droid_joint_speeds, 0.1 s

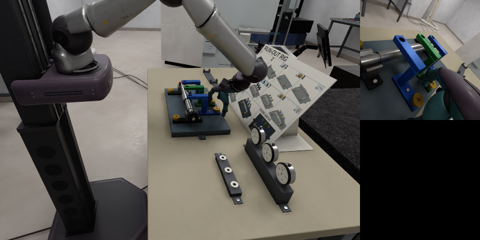R joints 25 66 16 66 18 75 -134, 565 -53 911, -3 6 -100, -34 94 7, 75, tips 15 4 124, 24 93 126, 6 94 125, -10 40 66, -21 39 60. Torso joints 775. Base. Camera 240 -740 1331, 20 81 -55, 98 -22 4

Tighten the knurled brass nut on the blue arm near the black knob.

[0.00, 0.00, 0.00, 0.00, 0.00, 0.00, 0.00, 0.44, 0.000, 0.046, -0.007, 0.003, -0.031, -0.001, -0.001, -0.017, -0.002, 0.000, 0.000, 0.000, 0.000, 0.000, 0.000, 0.000, 0.000, 0.000, 0.00]
